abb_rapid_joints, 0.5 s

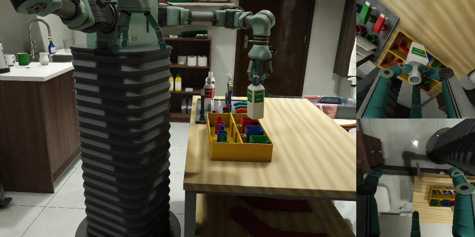R joints 112 71 -82 125 -120 139 95, 339 -344 438, 0 0 -100, 0 100 0, 142, tips 0 -82 147, 71 41 147, -71 41 147. L joints 88 41 -90 91 -126 108 20, 540 237 262, -1 1 -100, 100 7 0, 18, tips 0 14 144, 13 -9 145, -20 -9 147. Torso joints 490. Base. Camera 907 -1082 525, -47 82 -31, 87 50 1
T_ROB_R: MoveAbsJ [112.3,70.8,-82.1,125.3,-120.1,139.5,95.3], vmax, fine, tool0;
T_ROB_R: g_MoveTo 142.1;
T_ROB_R: Set_thumb [0.0,-81.8,146.7];
T_ROB_R: Set_index [70.7,40.8,146.7];
T_ROB_R: Set_middle [-70.7,40.8,146.7];
T_ROB_L: MoveAbsJ [88.5,40.7,-90.2,91.3,-126.0,108.2,20.1], vmax, fine, tool0;
T_ROB_L: g_MoveTo 17.9;
T_ROB_L: Set_thumb [0.0,13.5,144.4];
T_ROB_L: Set_index [13.0,-9.0,145.1];
T_ROB_L: Set_middle [-19.6,-8.8,146.8];
Set_torso [490.3];
Set_base [0.0,0.0,0.0];

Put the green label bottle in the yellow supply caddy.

T_ROB_R: MoveAbsJ [112.3,70.9,-82.1,125.3,-120.0,139.5,95.3], vmax, fine, tool0;
T_ROB_L: MoveAbsJ [89.0,16.6,-91.5,67.1,-124.1,106.2,11.4], vmax, fine, tool0;
T_ROB_L: g_MoveTo 20.8;
T_ROB_L: Set_thumb [-1.0,-9.7,130.3];
T_ROB_L: Set_index [-21.8,5.9,118.2];
T_ROB_L: Set_middle [21.7,9.7,113.9];
Set_base [-0.1,0.1,0.0];
